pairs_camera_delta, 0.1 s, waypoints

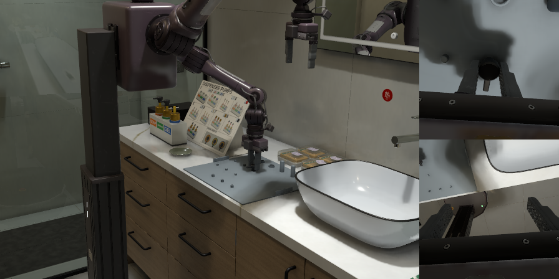R 284 -245 1656, 0 96 29, 44 26 -86, 110. L 179 106 2116, 0 96 29, 58 24 -78, 28. Base. Camera 746, 0 -96 -29

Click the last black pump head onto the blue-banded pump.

R: position x=+0 y=+0 z=+0 rotation rx=+0.0 ry=+0.0 rz=-0.1 | L: position x=-3 y=-23 z=-3 grip=-8 | base forward=+0 left=+0 turn_left=+0.0
